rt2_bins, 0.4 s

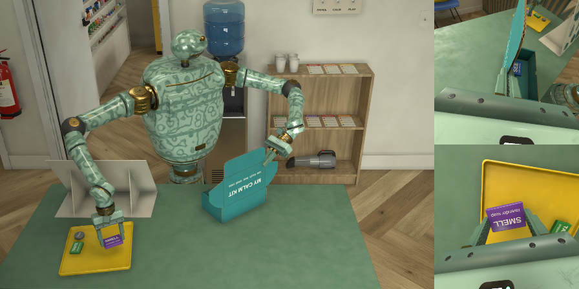R 372 -576 843, 16 -3 -99, -16 -99 1, 69. L 504 81 992, 0 -83 -55, -100 0 0, 2. Base. Camera 1693 -1036 2002, -70 52 -49, 60 80 -3

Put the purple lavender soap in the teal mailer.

0 139 187 138 128 127 131 100 128 128 128 128 128 128 254 128 128 128
